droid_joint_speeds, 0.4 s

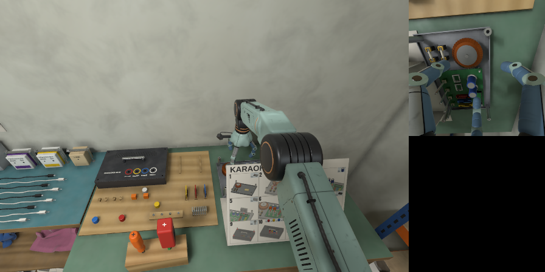R joints -4 63 44 -1 68 34, 677 43 101, -1 -1 -100, 86 -51 0, 101, tips 0 -62 147, 49 29 147, -48 28 147. Torso joints 301. Base. Camera 55 208 762, 75 -1 -66, -2 -100 0

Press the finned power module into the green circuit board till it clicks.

[-0.31, -0.06, 0.11, -0.03, -0.04, -0.05, 0.51, 0.000, 0.028, 0.000, -0.029, -0.018, 0.000, 0.029, -0.018, 0.000, 0.000, 0.000, 0.000, 0.000]
